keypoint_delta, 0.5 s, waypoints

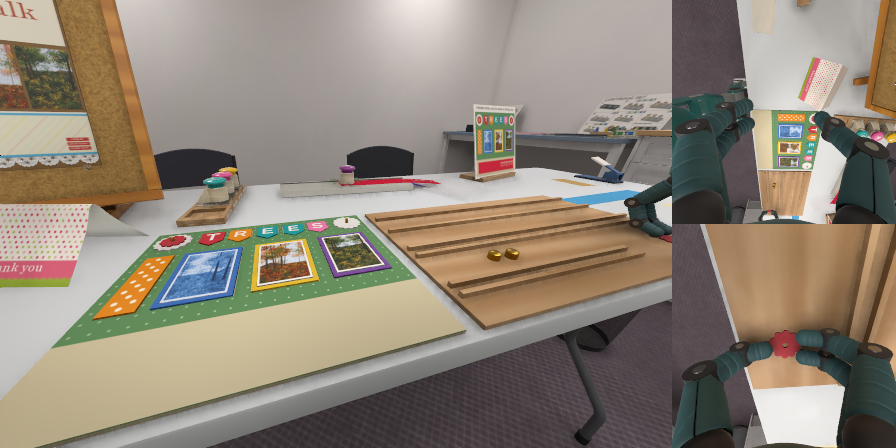R 517 163 299, 0 100 1, -25 -1 97, 22, tips 0 -20 129, 12 20 131, -12 19 131. L -361 -116 131, 0 100 0, -25 -1 97, 67, tips 0 43 146, 12 -41 146, -12 -41 146. Base. Head -14 24. Camera 928, 0 41 91, 100 0 0

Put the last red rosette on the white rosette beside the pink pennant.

R477449504497500514504500485t500503499i500498499m500498500 L500500500499500505501500496t500500500i500500500m500500500 B500500500
